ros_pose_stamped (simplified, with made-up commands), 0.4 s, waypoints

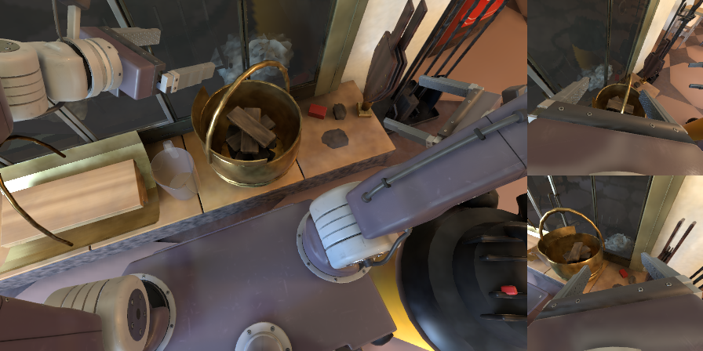R 274 -449 364, 85 32 -41, 45 -85 27, 110. L 434 -29 491, 51 -67 -53, -82 -57 -8, 110. Camera 16 -26 855, 38 -14 -91, -35 -94 0
right_pose: {position: {x: 0.2740, y: -0.4490, z: 0.3642}, orientation: {x: -0.794, y: -0.271, z: -0.545, w: 0.018}}
right_gripper: {position: 0.1100}
left_pose: {position: {x: 0.4340, y: -0.0286, z: 0.4910}, orientation: {x: 0.767, y: -0.423, z: 0.442, w: 0.194}}
left_gripper: {position: 0.1100}

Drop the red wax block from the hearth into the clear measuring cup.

right_pose: {position: {x: 0.2847, y: -0.4466, z: 0.3580}, orientation: {x: -0.796, y: -0.275, z: -0.539, w: 0.021}}
right_gripper: {position: 0.0780}
left_pose: {position: {x: 0.4377, y: -0.0169, z: 0.4908}, orientation: {x: 0.773, y: -0.413, z: 0.444, w: 0.188}}
